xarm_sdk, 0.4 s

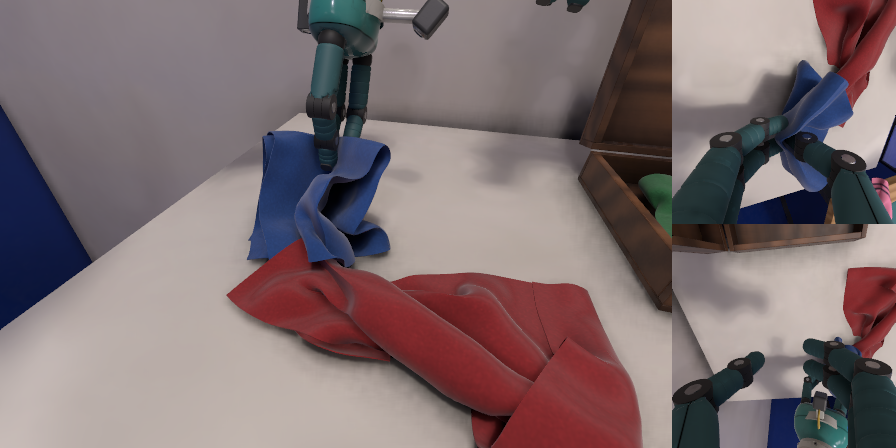R 554 -52 201, 2 17 -98, -100 4 -1, 37, tips 0 -28 145, 12 26 146, -12 27 146. L 470 116 70, -33 1 -94, -94 2 33, 0, tips 0 7 146, 12 -4 147, -12 -4 147. Base. Head 17 35. Camera 192 26 193, 78 24 -58, 30 -96 0
right.set_servo_cartesian([553.7, -51.8, 200.7, -179.5, 10.0, -92.5])
right.set_gripper_position(248)
right.move_thumb(0.0, -27.5, 145.0)
right.move_index(11.5, 26.2, 146.4)
right.move_middle(-11.5, 26.5, 146.1)
left.set_servo_cartesian([469.9, 116.2, 70.1, 160.6, 0.4, -91.1])
left.set_gripper_position(0)
left.move_thumb(0.0, 7.5, 145.5)
left.move_index(11.5, -4.1, 147.0)
left.move_middle(-11.5, -4.1, 147.1)
base.move(0.0, 0.0, 0.0)
head.move(17.2, 35.4)

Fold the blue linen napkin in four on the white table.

right.set_servo_cartesian([553.5, -51.8, 200.4, -179.6, 10.0, -92.5])
right.set_gripper_position(250)
right.move_thumb(0.0, -28.0, 145.3)
right.move_index(11.5, 26.1, 146.5)
right.move_middle(-11.5, 26.6, 146.1)
left.set_servo_cartesian([488.2, 116.2, 51.1, 157.8, 0.6, -91.1])
left.move_thumb(0.0, -17.4, 130.8)
left.move_index(11.5, 15.4, 136.7)
left.move_middle(-11.5, 16.4, 136.1)
base.move(-0.1, 0.0, 0.0)
head.move(17.0, 35.4)
